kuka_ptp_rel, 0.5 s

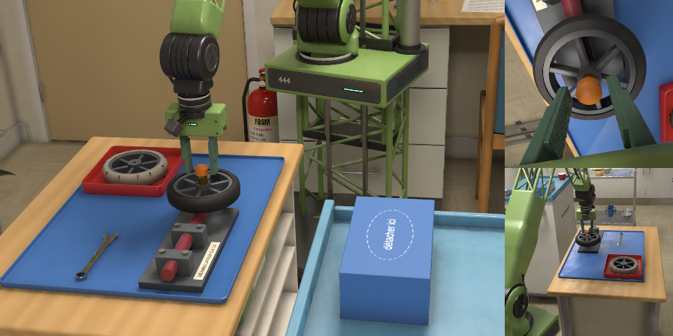R joints -8 40 106 1 34 -10, 825 105 861, 1 1 -100, 30 -95 -1, 42. Torso joints 575. Base. Camera 2040 1010 1600, -75 -49 -44, -52 85 -6

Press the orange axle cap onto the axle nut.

PTP_REL {A1 0.02, A2 -1.40, A3 -0.47, A4 0.06, A5 1.86, A6 -0.04}
GRIP(89.0)
